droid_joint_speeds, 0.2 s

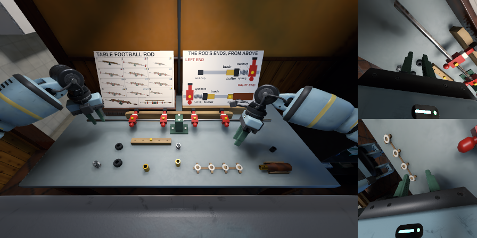R joints 90 55 -86 99 -72 87 -24, 403 -253 995, -31 29 -90, 86 -32 -40, 42. L joints 82 56 -64 94 -100 100 62, 485 368 1032, 1 0 -100, 47 -88 0, 24. Torso joints 504. Base. Head 0 46. Camera 111 0 1430, 69 0 -72, 0 -100 0

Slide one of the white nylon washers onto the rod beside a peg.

[-0.34, 0.23, 0.17, 0.15, 0.23, -0.03, -1.59, 0.62, 0.00, 0.00, 0.00, 0.01, 0.00, 0.00, 0.00, 0.78, 0.000, 0.000, 0.000, 0.00, 0.00, 0.00]
